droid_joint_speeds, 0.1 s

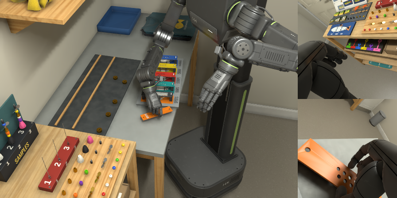R joints 15 14 -46 89 46 -62 -46, 381 32 838, 0 0 -100, 11 99 0, 21, tips 14 15 91, 14 61 92, 5 38 53, -9 35 47, -18 35 43. L joints 117 104 -102 136 -109 77 -137, 381 390 1206, 0 0 -100, -99 -17 0, 81, tips 13 10 103, 18 -89 104, 3 -90 105, -11 -90 102, -24 -88 86. Torso joints 874. Base. Camera 958 1016 1963, -35 -65 -67, -87 49 -2

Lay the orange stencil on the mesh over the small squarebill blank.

[0.01, 0.03, 0.01, 0.14, -0.01, -0.09, 0.08, 0.93, 0.000, 0.000, 0.000, 0.000, 0.000, 0.000, 0.000, 0.000, 0.000, 0.000, 0.000, 0.000, 0.000, 0.000, 0.000, 0.00, 0.00, 0.00, 0.00, 0.00, 0.00, 0.00, 0.00, 0.000, 0.000, 0.000, 0.000, 0.000, 0.000, 0.000, 0.000, 0.000, 0.000, 0.000, 0.000, 0.000, 0.000, 0.000, 0.000, 0.000, 0.000, 0.00]
